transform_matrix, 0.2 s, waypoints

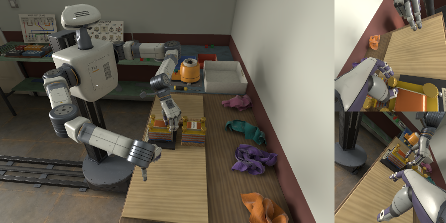R 628 -298 142, 0 1 -100, -41 91 1, 96, tips 15 -10 123, 24 103 125, 6 105 125, -10 40 66, -21 39 60. L 581 -43 133, 0 0 -100, -88 47 0, 34, tips 15 -22 124, 24 -71 125, 6 -71 125, -10 -41 63, -22 -39 59. Base. Camera 963 -698 807, -41 68 -61, 86 50 -2
right matrix: -0.914 -0.406 -0.001 0.628 -0.406 0.914 0.005 -0.298 -0.001 0.005 -1.000 0.142; gripper: 0.096; thumb: 0.015 -0.010 0.123; index: 0.024 0.103 0.125; middle: 0.006 0.105 0.125; ring: -0.010 0.040 0.066; little: -0.021 0.039 0.060
left matrix: -0.467 -0.884 -0.001 0.581 -0.884 0.467 -0.001 -0.043 0.002 0.000 -1.000 0.133; gripper: 0.034; thumb: 0.015 -0.022 0.124; index: 0.024 -0.071 0.125; middle: 0.006 -0.071 0.125; ring: -0.010 -0.041 0.063; little: -0.022 -0.039 0.059
base: 0.000 0.000 0.000

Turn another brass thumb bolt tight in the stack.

right matrix: -0.914 -0.406 -0.001 0.627 -0.406 0.914 0.006 -0.298 -0.002 0.005 -1.000 0.142; index: 0.024 0.104 0.125; middle: 0.006 0.104 0.125
left matrix: 0.385 -0.923 0.002 0.582 -0.923 -0.385 -0.008 -0.045 0.008 0.001 -1.000 0.133; gripper: 0.035; index: 0.023 -0.072 0.125; ring: -0.010 -0.041 0.065; little: -0.021 -0.039 0.058
base: 0.000 0.000 0.001
